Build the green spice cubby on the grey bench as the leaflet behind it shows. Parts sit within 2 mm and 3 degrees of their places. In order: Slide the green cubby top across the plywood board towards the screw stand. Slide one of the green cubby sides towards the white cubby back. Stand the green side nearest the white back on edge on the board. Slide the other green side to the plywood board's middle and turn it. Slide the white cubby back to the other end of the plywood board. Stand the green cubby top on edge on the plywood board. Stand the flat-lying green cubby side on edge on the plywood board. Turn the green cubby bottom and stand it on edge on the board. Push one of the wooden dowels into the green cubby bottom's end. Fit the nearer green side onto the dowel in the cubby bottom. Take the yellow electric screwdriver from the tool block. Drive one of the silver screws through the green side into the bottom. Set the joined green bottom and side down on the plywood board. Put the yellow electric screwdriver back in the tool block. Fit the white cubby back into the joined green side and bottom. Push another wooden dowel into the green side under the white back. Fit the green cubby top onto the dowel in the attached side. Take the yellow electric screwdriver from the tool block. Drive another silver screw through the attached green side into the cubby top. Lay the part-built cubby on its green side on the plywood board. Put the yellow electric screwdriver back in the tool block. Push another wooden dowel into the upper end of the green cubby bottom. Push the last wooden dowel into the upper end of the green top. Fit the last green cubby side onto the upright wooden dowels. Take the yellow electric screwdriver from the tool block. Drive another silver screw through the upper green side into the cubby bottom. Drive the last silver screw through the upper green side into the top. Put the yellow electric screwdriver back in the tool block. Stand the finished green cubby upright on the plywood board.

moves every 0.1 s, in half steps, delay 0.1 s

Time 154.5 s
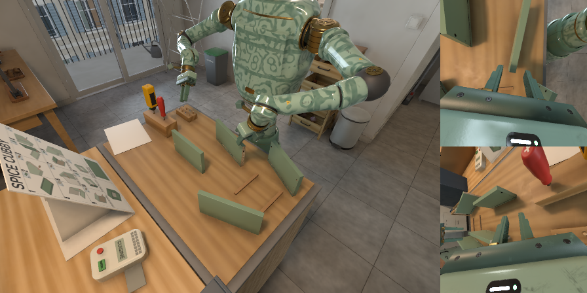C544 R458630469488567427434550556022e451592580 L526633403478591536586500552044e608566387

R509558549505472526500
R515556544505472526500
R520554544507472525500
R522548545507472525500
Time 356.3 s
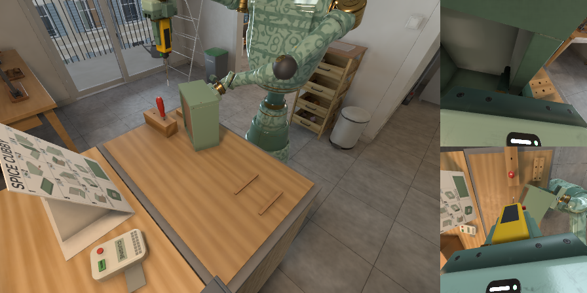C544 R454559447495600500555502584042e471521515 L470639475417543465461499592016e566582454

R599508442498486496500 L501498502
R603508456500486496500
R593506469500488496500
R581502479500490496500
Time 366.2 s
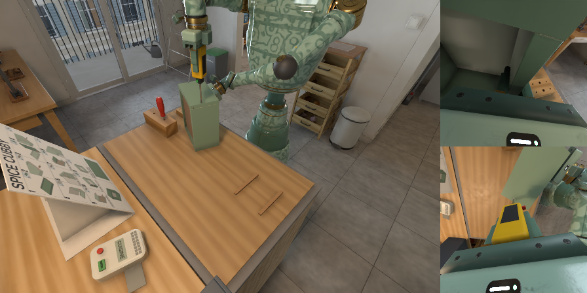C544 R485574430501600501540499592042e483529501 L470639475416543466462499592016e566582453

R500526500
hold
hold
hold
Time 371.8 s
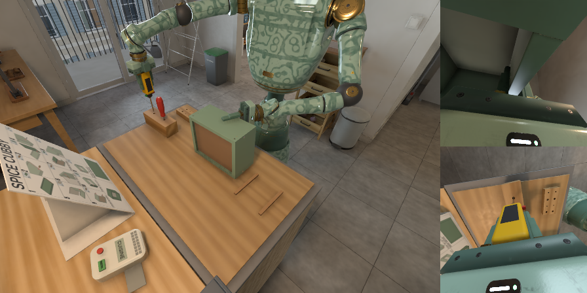C544 R417616477502600500564499577042e458553535 L505620415407502464498400501016e626599431

L510500493
L505498498499500503500
hold
L504498500
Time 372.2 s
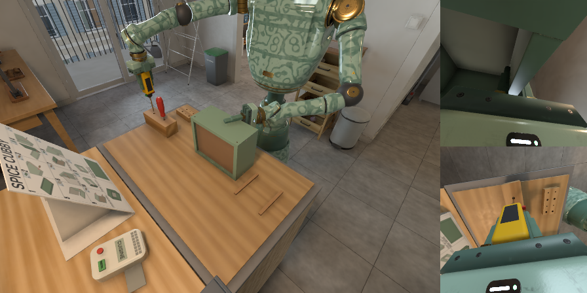C544 R417616477502600500564499577042e458553535 L507621414407500463500400499016e627600432

hold
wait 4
R503494501
hold
hold
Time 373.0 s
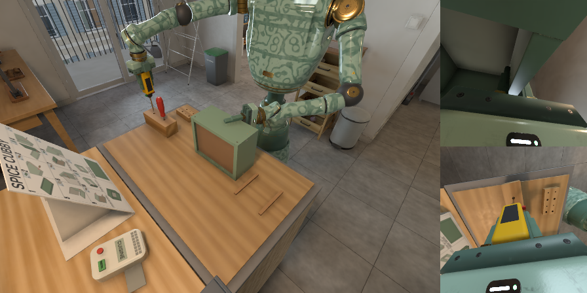C544 R417616477502600500564499577042e458553535 L507621414407500463500400499016e628600432

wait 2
L502500499
L502502499
L502506499
R502498499 L502510499
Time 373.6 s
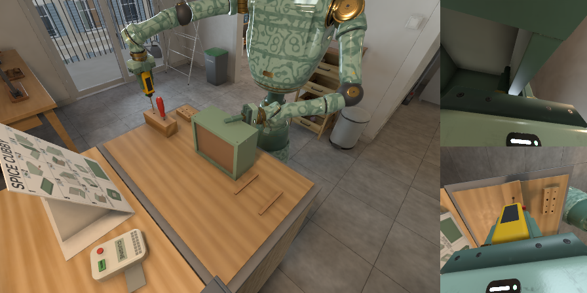C544 R417615477502600500564499577042e458553535 L507621414407500464501400500016e628600432

R500498500 L501496497
hold
R500496500
hold
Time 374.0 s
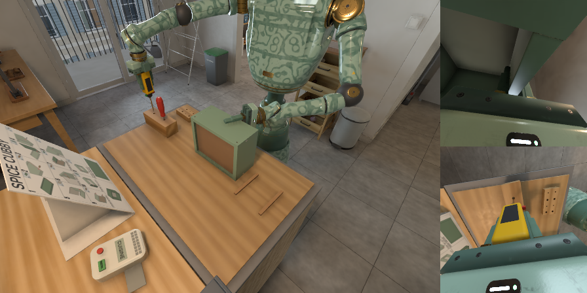C544 R417616477502600500564499577042e458553535 L507621414407501463500400499016e628600432

hold
hold
hold
R501500502
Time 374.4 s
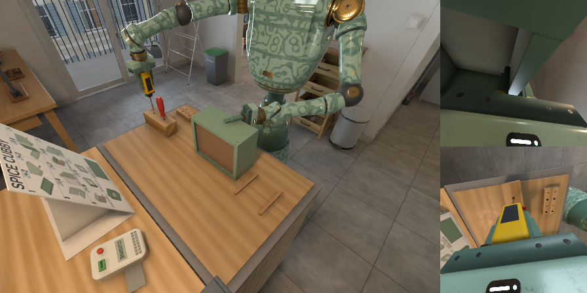C544 R417616477502600500564499577042e458553535 L507621414407500463500400499016e628600432

R503504501 L502498499
R503510501498502501500 L502500499
R501516502 L502504499501500502528
R501526502
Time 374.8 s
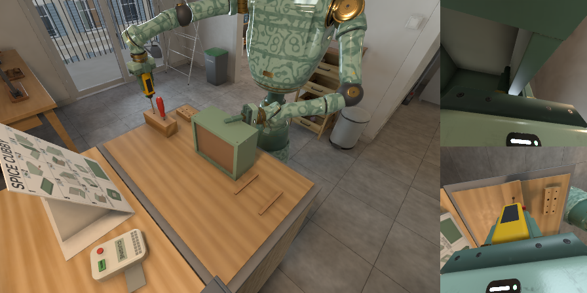C544 R417618477501600499565500576042e458553536 L507621414407500464501400499016e628600433

R502532499 L501504502
R503542501 L503504503
R503548501 L509502505
R503548501 L522500510
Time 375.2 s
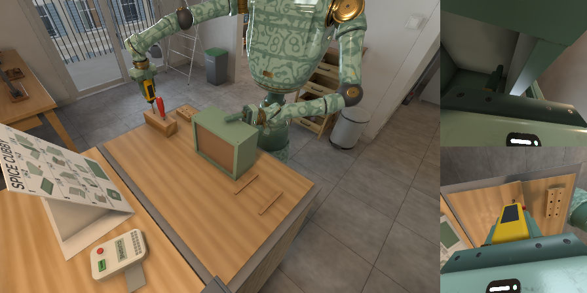C544 R417626477501600500565499576042e459557535 L507622414407499463501400499044e628600433

R502540499 L538498516
R502526499 L561496523
R502512499 L575492530
L578474533500500500500
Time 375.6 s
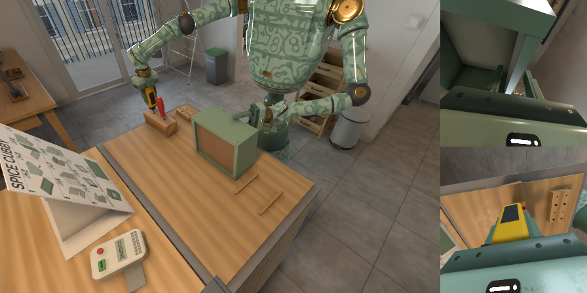C544 R417634477501600500565499576042e461562532 L517622417407500463501400499044e635600433

L572454529e569470493
L554444522e553466487
L534448513e536472488
L517466508e518484492
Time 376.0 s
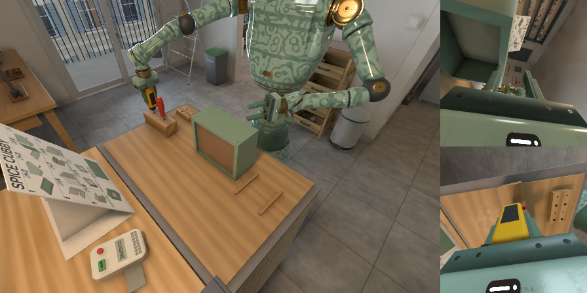C544 R417634477501600500565500576042e461562532 L530613423407500463500400499044e650595432

L508484503
hold
hold
hold
R502498499500500500524 L501498502
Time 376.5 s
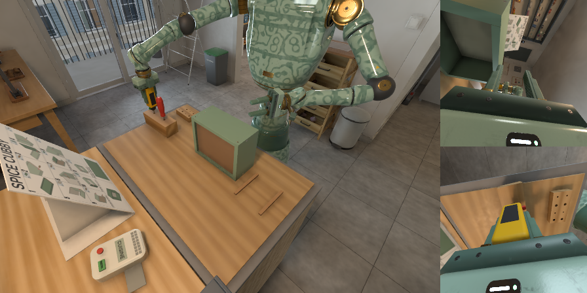C544 R417634477501600500565500576042e461562532 L532610423407500463501400499044e652592431

hold
hold
R501500502
hold
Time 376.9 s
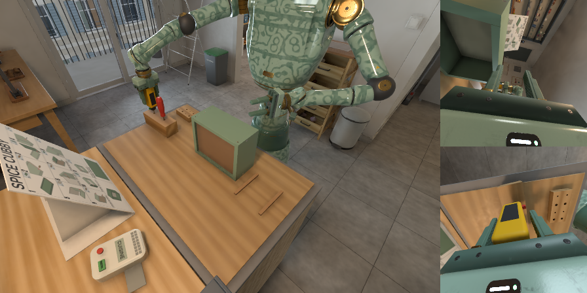C544 R417634477501600500565500576066e461562531 L532610423407500463501400499044e652593431

R501498502
R501484502
R501462502
R501434502
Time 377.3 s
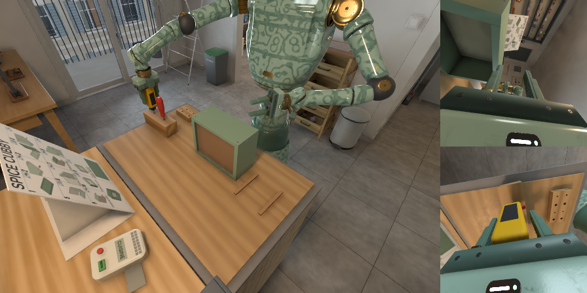C544 R417633477501600500565500576066e461562532 L532610423407500463501400499044e652593431

R500408500
R500406500e488452517
R501420502e490456511
R503446501
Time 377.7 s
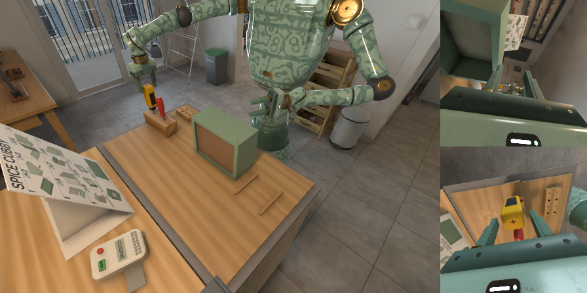C544 R417617477501600499565500576066e458554536 L532609423407500463501400499044e652592431

R501474502
R500492500
hold
hold
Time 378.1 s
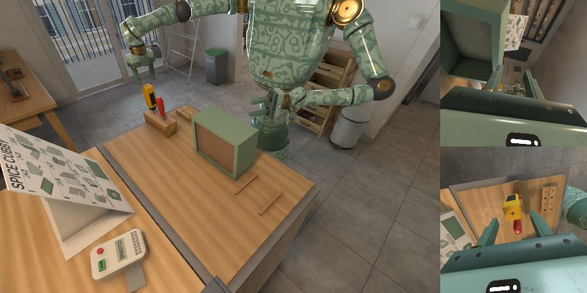C544 R417610477501600500565500576066e457550537 L532610423407500463501400499044e652593431

hold
hold
hold
hold
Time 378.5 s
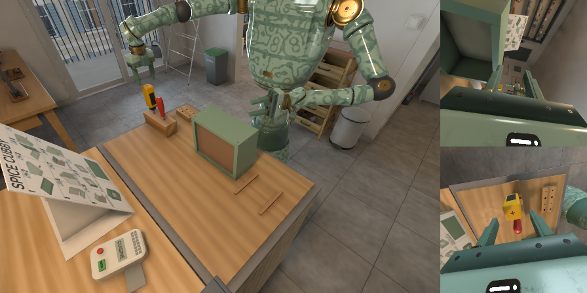C544 R417609477501600500565499576066e457550537 L532610423407500463501400499044e652593431

hold
hold
hold
hold
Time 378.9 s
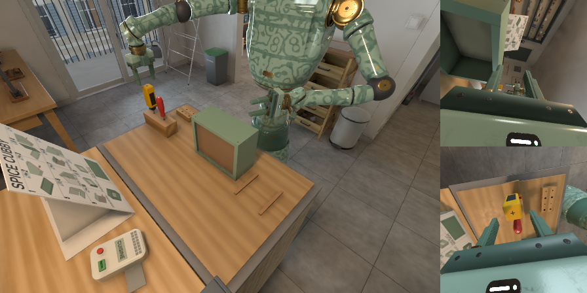C544 R417609477501600500565499576066e457550537 L532610423407500463501400499044e652593431

done
